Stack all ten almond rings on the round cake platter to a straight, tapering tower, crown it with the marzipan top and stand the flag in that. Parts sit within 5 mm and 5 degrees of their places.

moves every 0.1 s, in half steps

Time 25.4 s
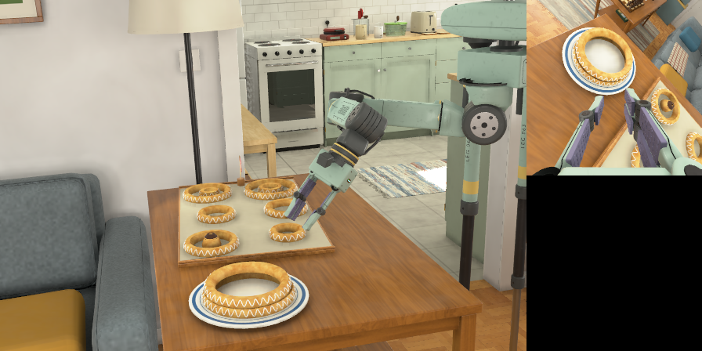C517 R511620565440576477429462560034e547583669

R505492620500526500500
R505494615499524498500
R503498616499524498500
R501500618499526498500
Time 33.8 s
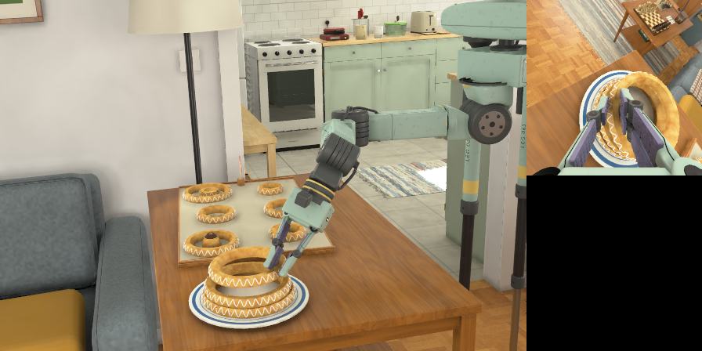C517 R497629523449577462417466544018e546590635

R500512500
R500526500
R500528500
R501518502501500502500
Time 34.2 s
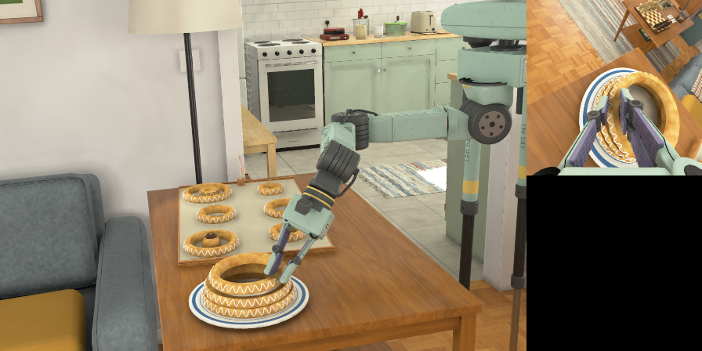C517 R497633523449577462417466544018e546592635

R501508502
R500504500500500500510
R500502500500500500507
hold
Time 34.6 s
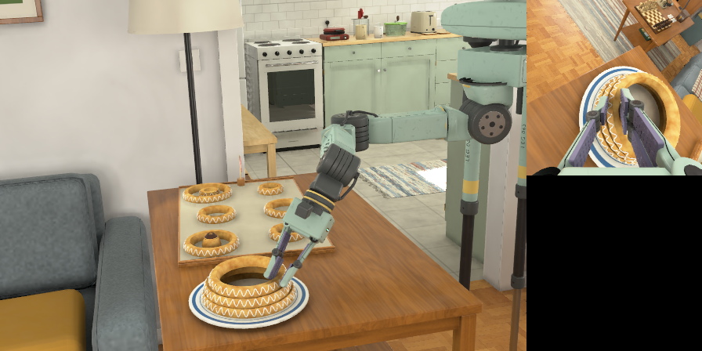C517 R497635523448577462417466544019e546592635

R500500500
R500496500500500500505
R510478503
R520458510
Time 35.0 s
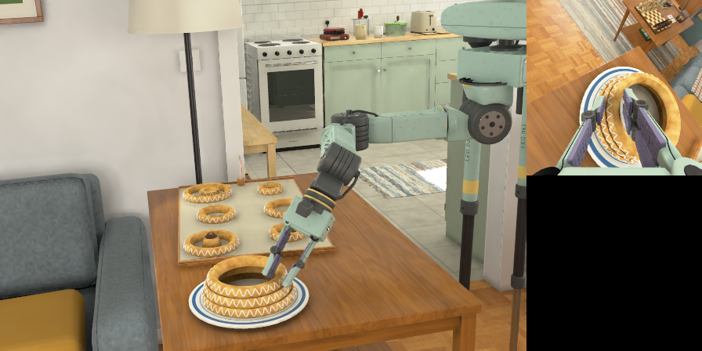C517 R497634523448577462417466544029e546591635

R520444535500506500500
R512440561500512500500
R499450584500516500500
R487466598500518500503
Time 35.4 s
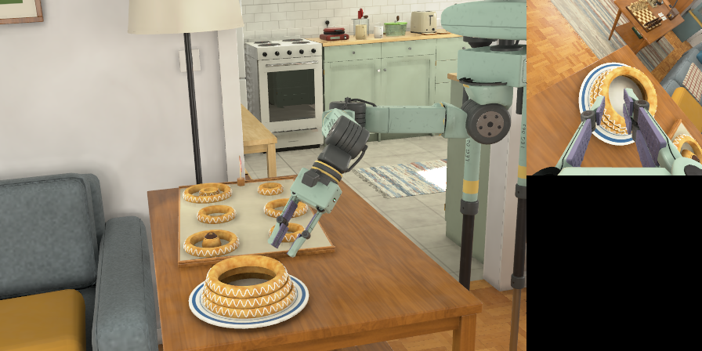C517 R501621535445576465421465550030e545585645

R479478607500520500500
R475484609500522500500e505498578
R474488608500522500500
R470492608502524499500
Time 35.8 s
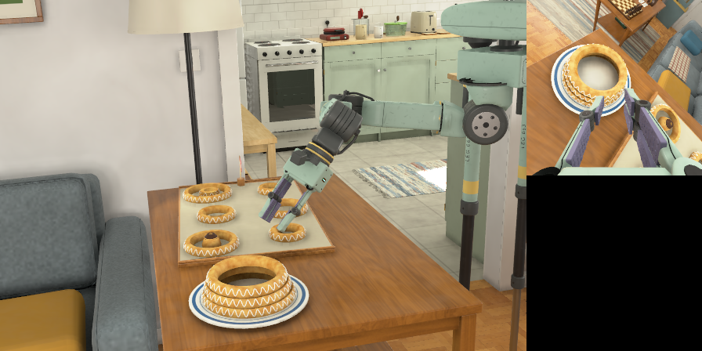C517 R496617557440575473429465561033e546584662

R469494607502524499500
R469496607500524500500
R468498609500526500500
R467500608500528500500
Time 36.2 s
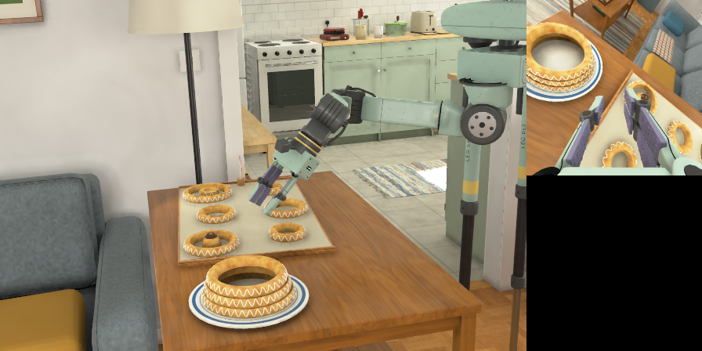C517 R489616580436576484441465573033e549583677

R467500608501528502500
R466502606501528502500
R465504605500526500500
R464506607500528500500
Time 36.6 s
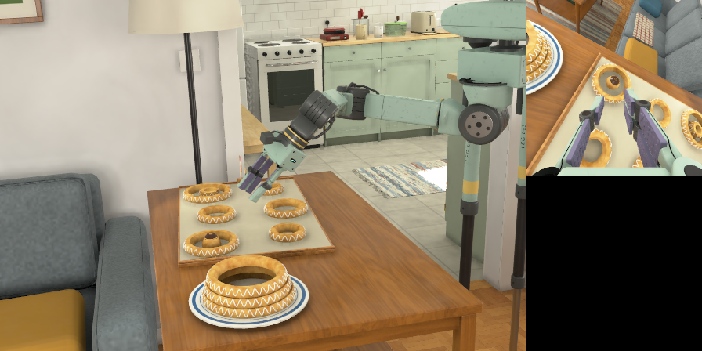C517 R483616600434575496455465582033e554583689

R465508605500526500500
R463508606500526500500
R464510603500526500500
R464512603501526502500
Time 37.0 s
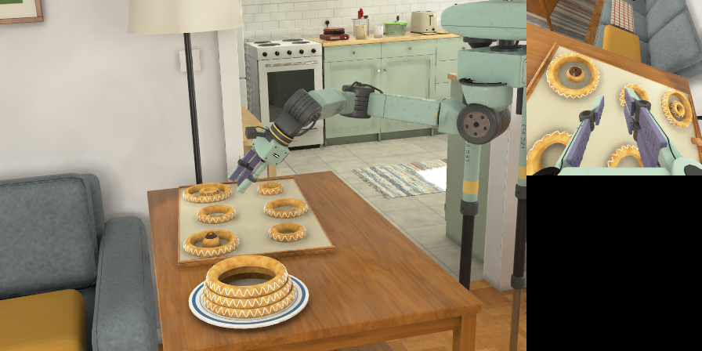C517 R474618626435575510474466590033e559584697

R461514603501524502500
R460516601500524500500
R460518601500524500500
R460520598501522502500
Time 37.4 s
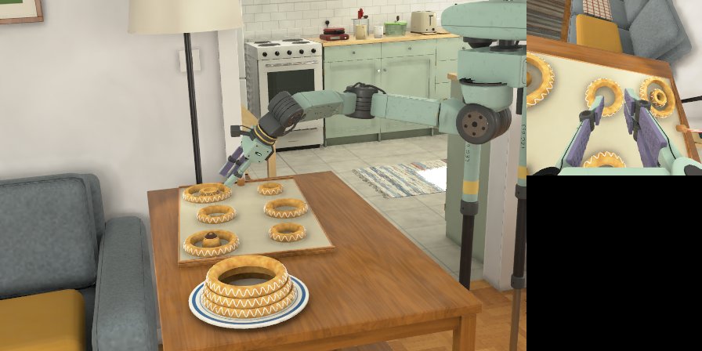C517 R466622648437575521491466593033e563586703

R458524595501520502500
R455528594500518503500
R458530578498514501500
R461532563500512500500
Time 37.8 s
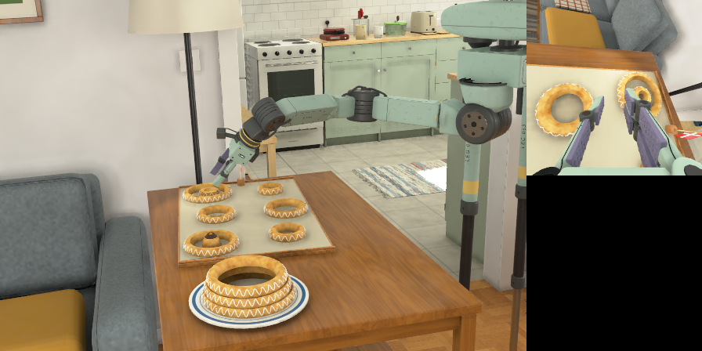C517 R456628668440575529504466594033e564589705

R469528540501508502500
R478522521501504502500
R486516508
R491512504
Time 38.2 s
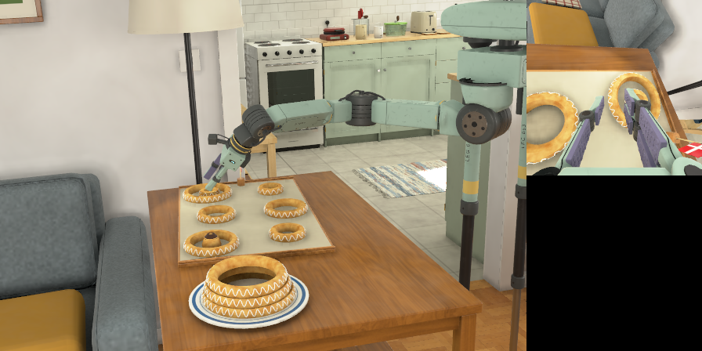C517 R451633674442575532508466594033e563592703

R494510502
R497506502
R498502501
hold
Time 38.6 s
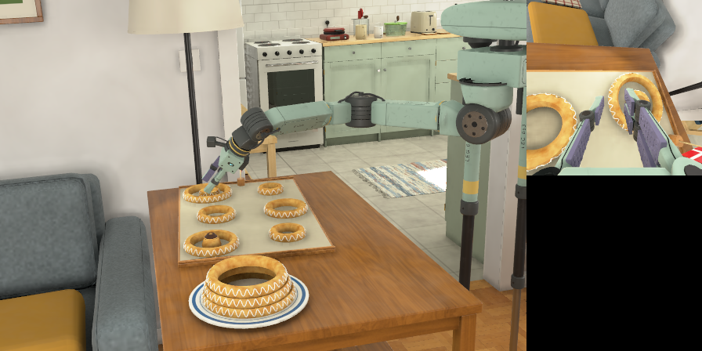C517 R450634674441574532507465594033e562593703

hold
R489514505
R477530512500502500500
R471540514
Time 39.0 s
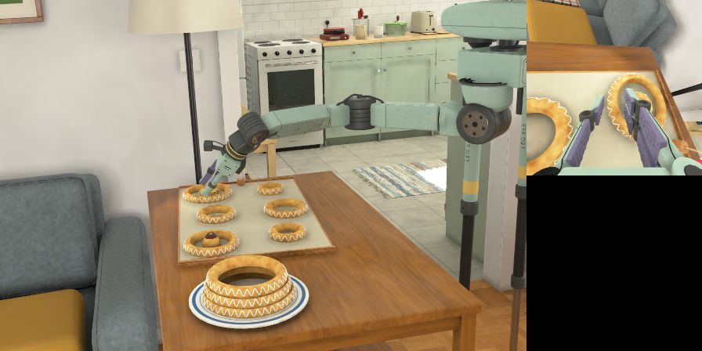C517 R447638676442575533508465593033e561594702

R471538514
R475532513
R484522509498500501492
R494514505
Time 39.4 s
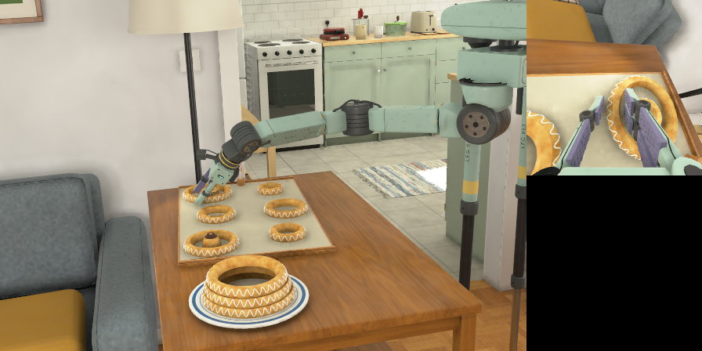C517 R443644678442575532508466594033e559597698

R498508504500500500500
hold
hold
R500504503500500500489
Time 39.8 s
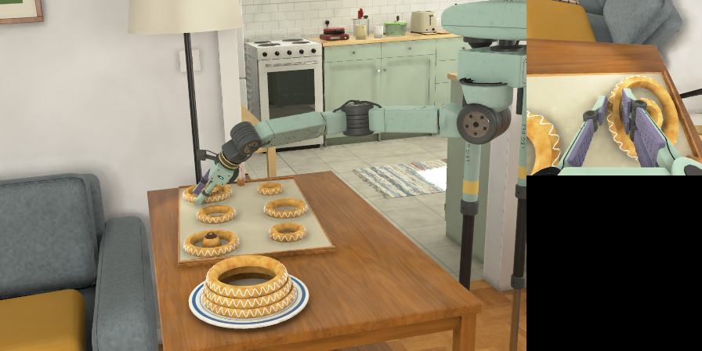C517 R442645678442575532508466594024e559598698

hold
hold
hold
R500500500
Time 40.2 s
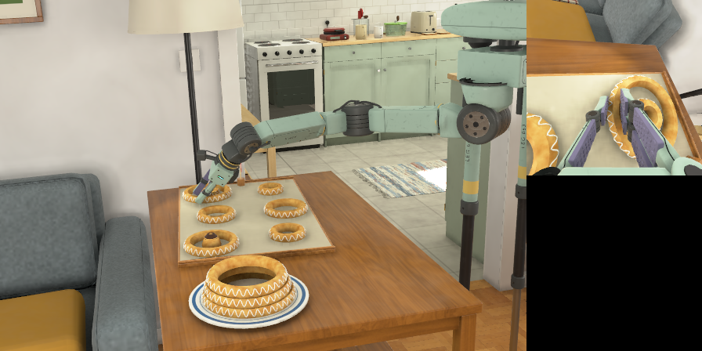C517 R442645679442574532508466594019e559598698

R500482500500500500494
R500460497
R506436481500496500500
R514422458502492499500
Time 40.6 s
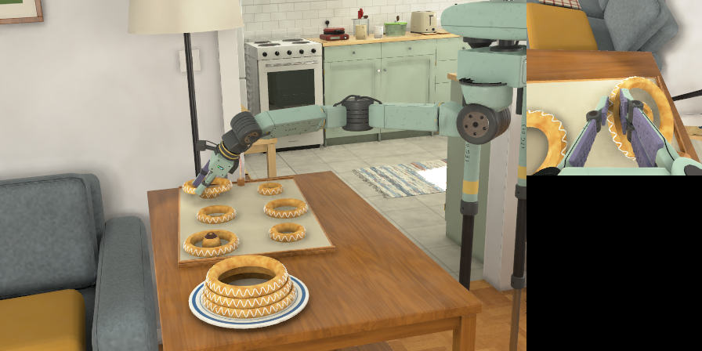C517 R443635676441574531506466594018e559594699

R522428435502488499500
R528444416500486500500
R531458406500484500500
R532464401500484500500
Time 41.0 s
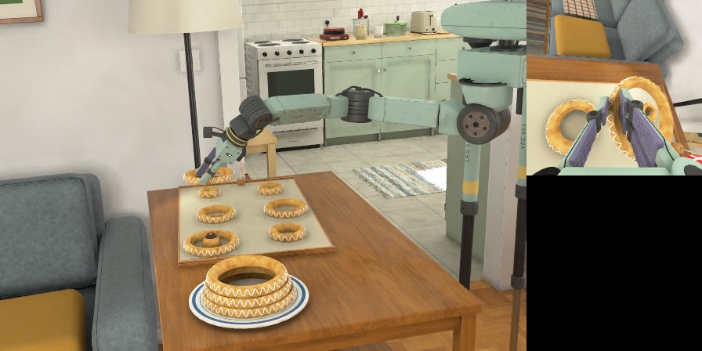C517 R448625661438574525498466594018e559588698

R532468398502482499500
R532472401502480499500
R533476399499480498500e486496478
R534478394499480498500
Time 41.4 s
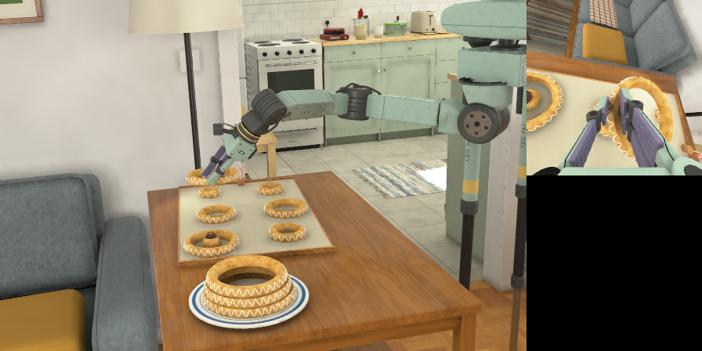C517 R456618636436575516483466593018e556585693

R534482397500480500500
R533482395501478502500
R533484399500478500500
R535486398500478500500
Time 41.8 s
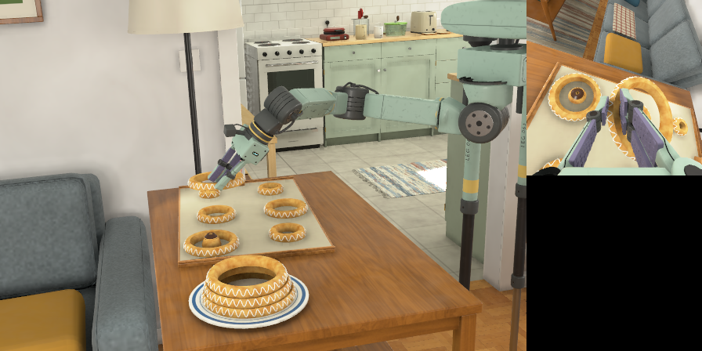C517 R464614614434575505469466589018e553583686

R535488398500478500500
R534488394500476500500
R534490394500476500500
R535492395500478500500
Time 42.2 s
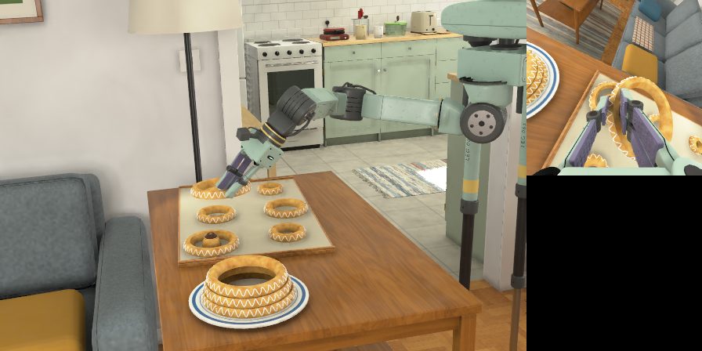C517 R471612591434575494454466582018e549582677

R535494395500478500500
R535494398500478500500
R535496395500478500500
R535498395500478500500
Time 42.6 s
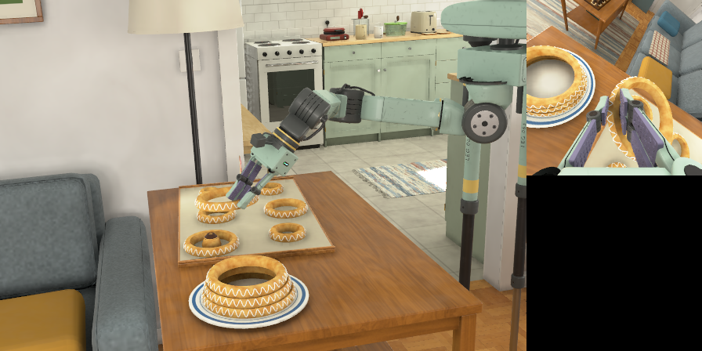C517 R479611568436575484441466573018e547581665

R534502394500478500500
R535504395498480501500
R536506397498482501500
R536510397500482500500
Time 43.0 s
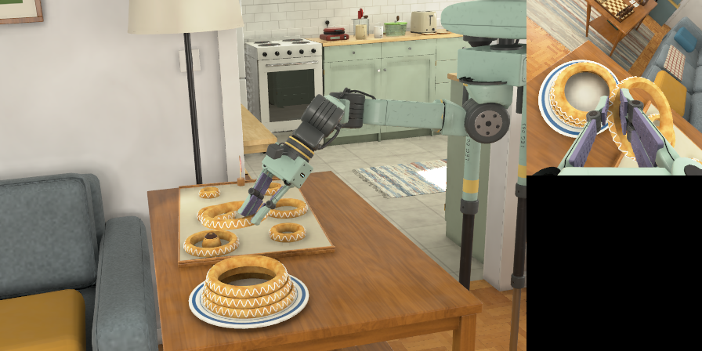C517 R486612546439575474431466564018e545581650

R535518398501482502500
R534524401500484503500
R528530416498488501500
R522534432500490500500
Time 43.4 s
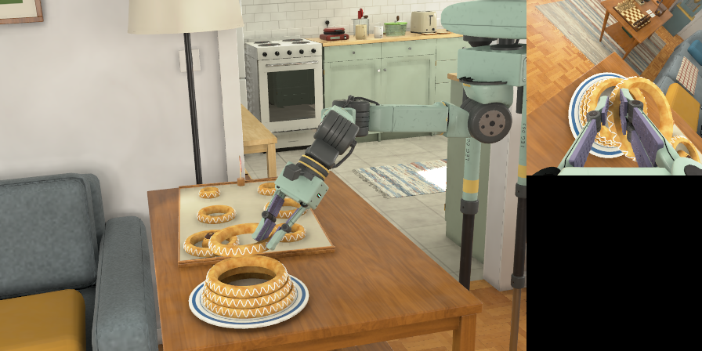C517 R493618526442575468425466557018e546583635

R512532459500492500500
R508528480
R503522493498498501500
R502516499
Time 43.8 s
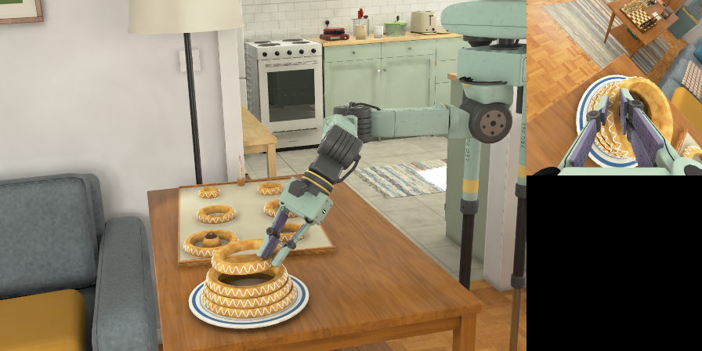C517 R494624522443575466423466554018e547586631

R500510500
R500506500
hold
hold
hold
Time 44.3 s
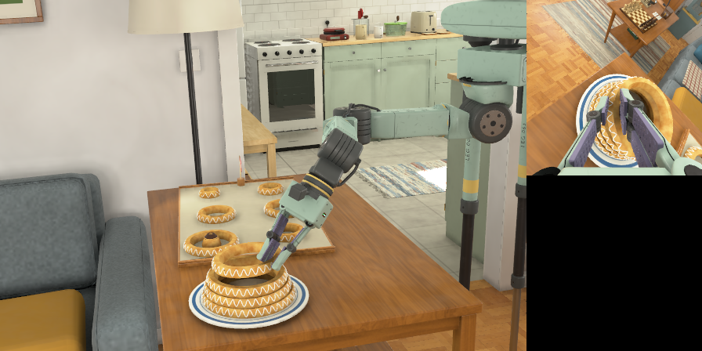C517 R494625522443575466423466554018e547587631

R500512500502498503500
R500526497506498505500
R500526497506500505500
R499516498
